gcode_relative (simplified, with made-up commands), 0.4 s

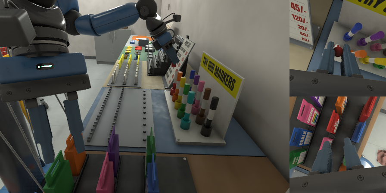R 350 -377 174, 22 -38 -90, -86 -51 0, 27. L 585 131 172, 57 10 -82, 18 -98 0, 18. Base. Camera 453 -544 346, 2 88 -47, 100 0 5

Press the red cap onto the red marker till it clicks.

T2 G91 G1 X14.7 Y-0.5 Z-17.8 A0.0 B0.0 C0.0 S0.0
